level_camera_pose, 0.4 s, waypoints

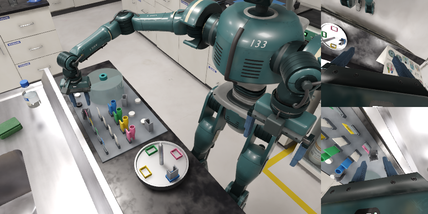R -359 696 799, 0 100 0, -99 0 -13, 47. L 248 473 374, 0 100 0, 68 0 -73, 110. Base. Camera 797, -2 67 74, 100 3 0
R410674450500600500401500487047 L562618344500600500568500427110 B500500500

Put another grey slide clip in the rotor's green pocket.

R411686451501600500401501487047
